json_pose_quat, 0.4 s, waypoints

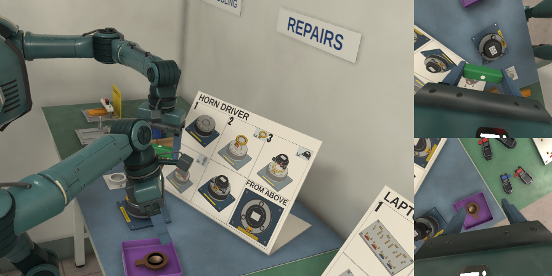R 442 -335 148, 33 -9 -94, -15 -99 4, 80. L 470 -69 176, 0 0 -100, -86 52 0, 75. Base. Camera 293 -1089 707, 25 87 -42, 97 -24 9
{"right": {"position": [0.442, -0.335, 0.148], "rotation": [0.035, 0.982, -0.069, 0.172], "gripper": 0.080}, "left": {"position": [0.470, -0.069, 0.176], "rotation": [0.002, 0.491, -0.871, 0.000], "gripper": 0.075}, "base": [0.000, 0.000, 0.000]}

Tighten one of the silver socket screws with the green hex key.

{"right": {"position": [0.442, -0.335, 0.147]}, "left": {"position": [0.470, -0.069, 0.171], "rotation": [0.002, 0.379, -0.925, -0.001], "gripper": 0.066}}
